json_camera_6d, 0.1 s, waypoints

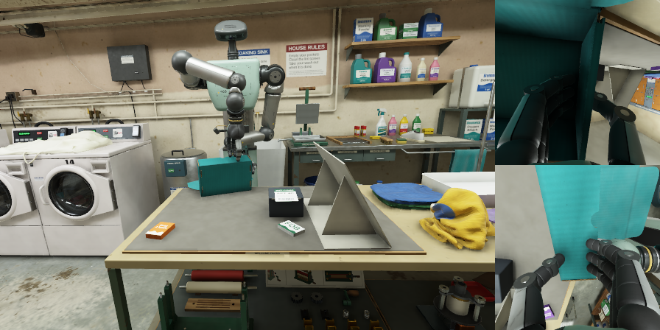R -50 -45 1102, 0 91 41, -28 -39 88, 33, tips 0 -30 146, 23 22 146, 0 21 146, -23 22 147. L 1 32 1140, 31 55 -77, 95 -11 29, 16, tips 0 21 145, 23 -12 146, 0 -13 146, -23 -13 146. Base. Camera 1222, -4 -97 -24
{"right": {"position": [-0.050, -0.045, 1.102], "rotation": [-0.959, 0.113, -0.261, -0.284, -0.389, 0.876], "gripper": 0.033, "thumb": [0.000, -0.030, 0.146], "index": [0.023, 0.022, 0.146], "middle": [0.000, 0.021, 0.146], "ring": [-0.023, 0.022, 0.147]}, "left": {"position": [0.001, 0.032, 1.140], "rotation": [-0.073, 0.825, 0.561, 0.949, -0.115, 0.293], "gripper": 0.016, "thumb": [0.000, 0.021, 0.145], "index": [0.023, -0.012, 0.146], "middle": [0.000, -0.013, 0.146], "ring": [-0.023, -0.013, 0.146]}, "base": [0.000, 0.000, 0.000]}

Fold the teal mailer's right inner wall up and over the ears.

{"right": {"position": [-0.052, -0.036, 1.108], "rotation": [-0.958, 0.113, -0.263, -0.286, -0.413, 0.865], "gripper": 0.035, "thumb": [0.000, -0.029, 0.148], "index": [0.023, 0.023, 0.147], "middle": [0.000, 0.023, 0.146], "ring": [-0.023, 0.022, 0.147]}, "left": {"position": [0.004, 0.031, 1.147], "rotation": [-0.059, 0.827, 0.559, 0.960, -0.106, 0.259], "gripper": 0.008, "thumb": [0.000, 0.020, 0.145], "index": [0.023, -0.005, 0.147], "middle": [0.000, -0.005, 0.147], "ring": [-0.023, -0.005, 0.147]}, "base": [0.000, 0.000, 0.000]}
